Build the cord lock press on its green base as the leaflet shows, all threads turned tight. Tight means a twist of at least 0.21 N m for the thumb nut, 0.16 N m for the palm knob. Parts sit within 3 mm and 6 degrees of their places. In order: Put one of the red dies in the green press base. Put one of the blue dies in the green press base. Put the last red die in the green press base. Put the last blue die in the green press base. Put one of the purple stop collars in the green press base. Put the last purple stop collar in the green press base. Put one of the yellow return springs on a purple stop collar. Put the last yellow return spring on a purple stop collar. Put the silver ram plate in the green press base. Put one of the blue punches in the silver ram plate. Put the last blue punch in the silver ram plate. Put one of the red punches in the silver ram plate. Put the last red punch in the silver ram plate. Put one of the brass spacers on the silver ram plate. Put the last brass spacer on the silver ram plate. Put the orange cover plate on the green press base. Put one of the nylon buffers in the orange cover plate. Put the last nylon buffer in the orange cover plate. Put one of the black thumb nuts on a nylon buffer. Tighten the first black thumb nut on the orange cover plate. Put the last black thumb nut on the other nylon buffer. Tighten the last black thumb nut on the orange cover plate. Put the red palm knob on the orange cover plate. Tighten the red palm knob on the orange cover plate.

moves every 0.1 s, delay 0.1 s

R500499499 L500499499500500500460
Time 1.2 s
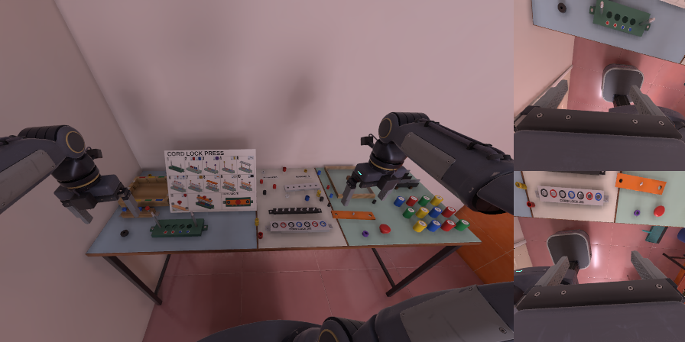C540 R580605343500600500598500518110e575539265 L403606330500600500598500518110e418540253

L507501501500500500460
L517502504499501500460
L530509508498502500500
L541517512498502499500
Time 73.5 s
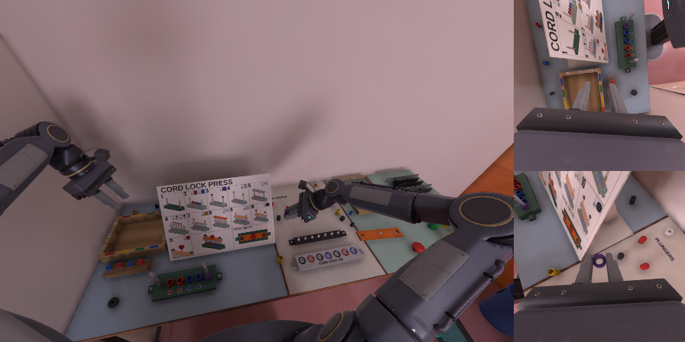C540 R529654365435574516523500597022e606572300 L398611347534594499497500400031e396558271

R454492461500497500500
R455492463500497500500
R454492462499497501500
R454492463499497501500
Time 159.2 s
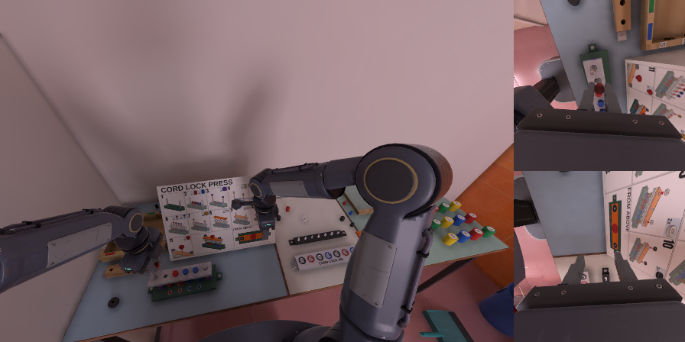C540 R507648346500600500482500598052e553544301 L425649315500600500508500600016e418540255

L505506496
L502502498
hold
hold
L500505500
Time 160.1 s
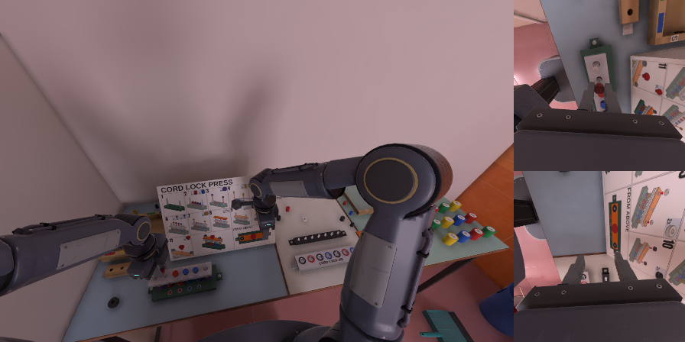C540 R507648346500600500482500598052e553544301 L427655314500600500508500600016e419541259

L500518499
L501515499
L501511499
L501506499
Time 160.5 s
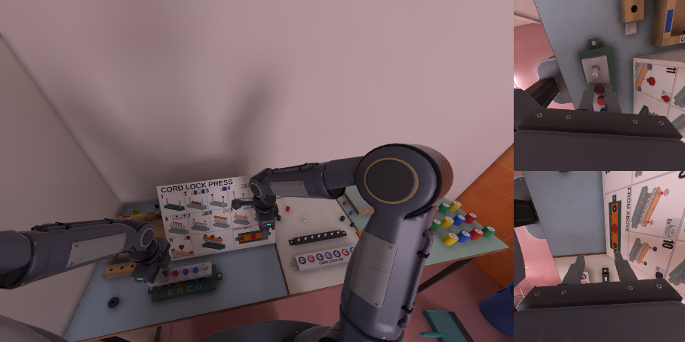C540 R507648346500600500482500598052e553544301 L427662314500600500508500600016e417543264

hold
hold
L501500500500500500512
hold
hold
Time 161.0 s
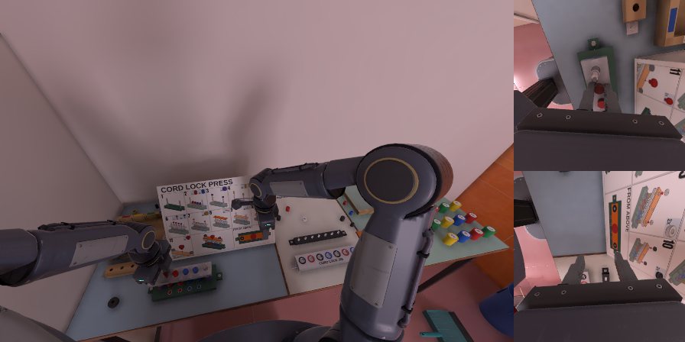C540 R507648346500600500482500598052e553544301 L427663314500600500508500600016e417543266

hold
L500499499
hold
hold
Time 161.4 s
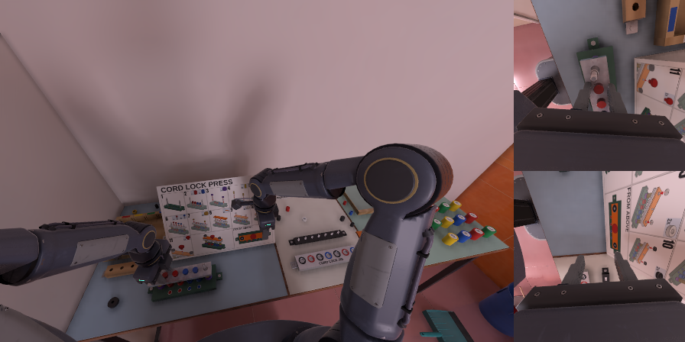C540 R507648346500600500482500598052e553544301 L427663314500600500508500600028e417543266

hold
L500487499
L499475501501501500506
L492465508501504502500
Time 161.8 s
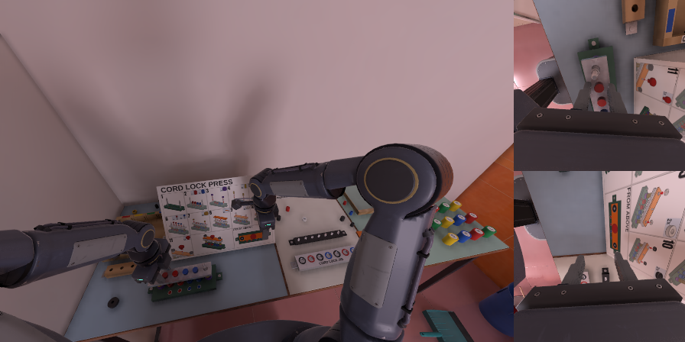C540 R507648345500600500482500598052e553544300 L427660314500600500508500600028e418543264

L483465517500507504500
L472479529500512505500
L463496538501515507500
L459507541502517508500
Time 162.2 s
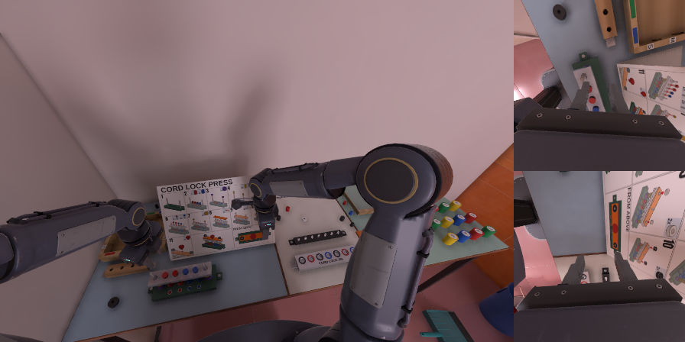C540 R507648346500600500482500598052e553544301 L418649323495600501521500598034e417542260

L459509543503517508500
L460509542503517508500
L460509542504517508500
L460509542505517507500
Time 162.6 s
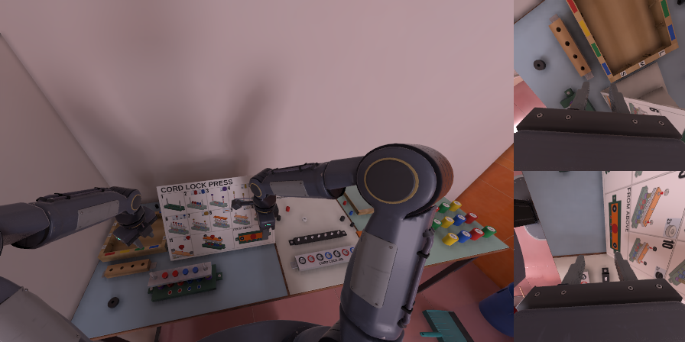C540 R507648345500600500482500598052e553544300 L402653340485599507544500590034e415547273

L459509543505517507500
L460508542505517507500
L461508543506517507500
L461508543506517506500e479527520
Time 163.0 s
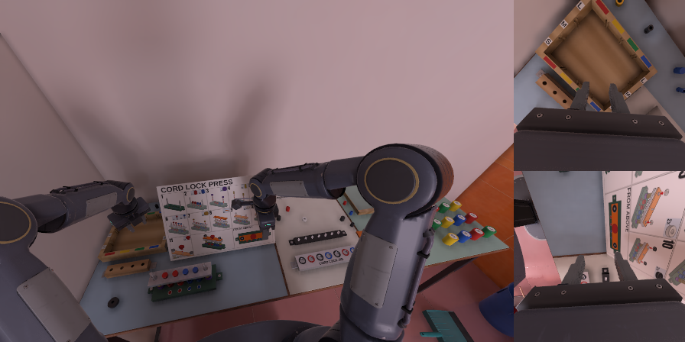C540 R507648345500600500482500598052e553544300 L385657358479596517564500577034e410555283

L462508544506517506500e477531518
L461508543507517505500
L462509544508517505500
L463510542507516505500
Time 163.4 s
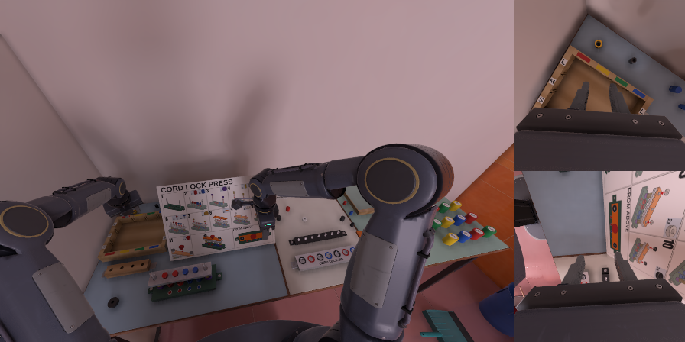C540 R507648345500600500482500598052e553544300 L369660376478593530581500559034e401567291

L465514541507515504500
L472520533505510503500
L479524524504506502500
L487521516502503501500
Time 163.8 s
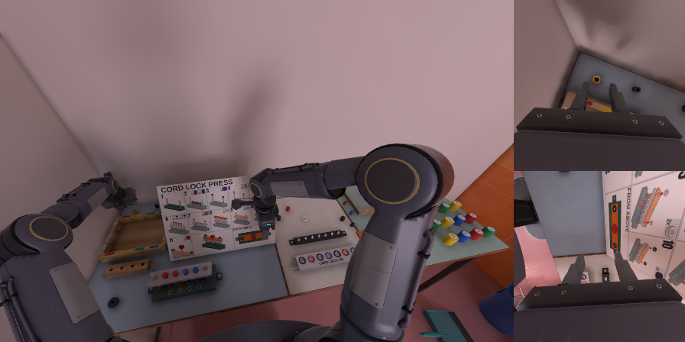C540 R507648345500600500482500598052e553544300 L356668391480589541590500544034e393584298

L492515509
L497507504
hold
hold
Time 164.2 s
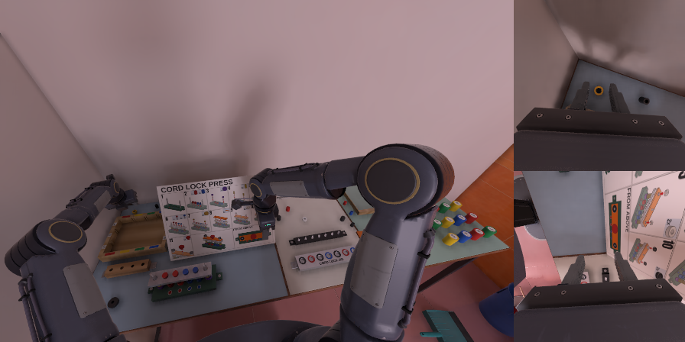C540 R507648345500600500482500598052e553544300 L352673395480588542591500542034e392594302

L501499499
L501500499
L502507498
L502515497
L502519497
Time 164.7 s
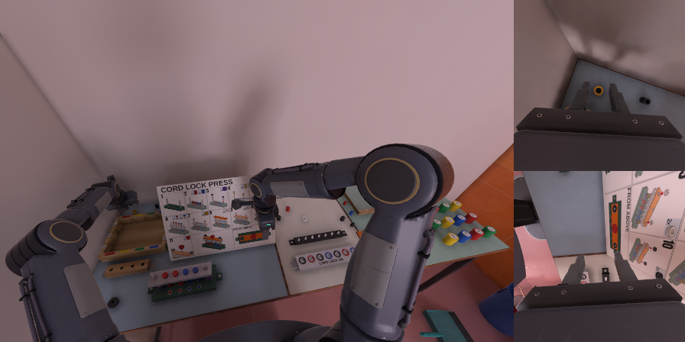C540 R507648345500600500482500598052e553544300 L353675395480588542591500542034e392595302

L502517498
L502512499
L501507499
L500503499
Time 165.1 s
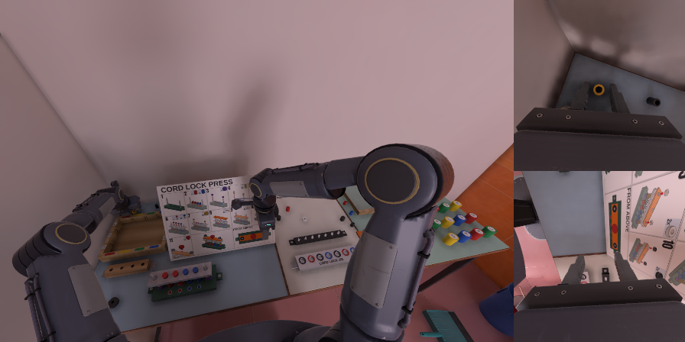C540 R507648345500600500482500598052e553544300 L353682395480588542591500542034e391598303

hold
hold
L502498499500500500466
hold
hold
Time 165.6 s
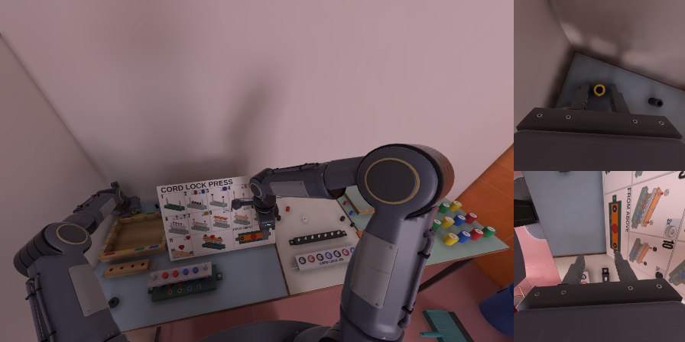C540 R507648345500600500482500598052e553544300 L353683394480588542591500542034e391599303

hold
hold
hold
hold
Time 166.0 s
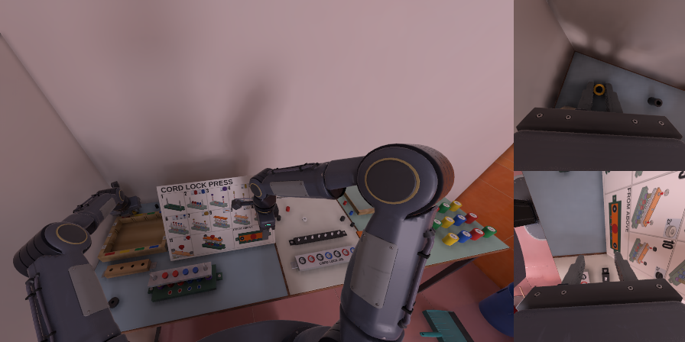C540 R507648345500600500482500598052e553544300 L353683394480588542591500542019e391599303

hold
L501487499
L502474498
L507461491501496500500
L514457482500492500500
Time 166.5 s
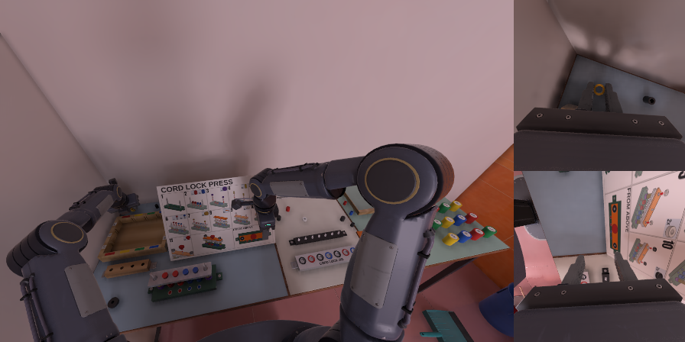C540 R507648345500600500482500598052e553544300 L353676394480588542590500543019e392596302

L522459472500487500500
L529466465500484500500
L532476460499482500500e528450483
L533480457499481500500
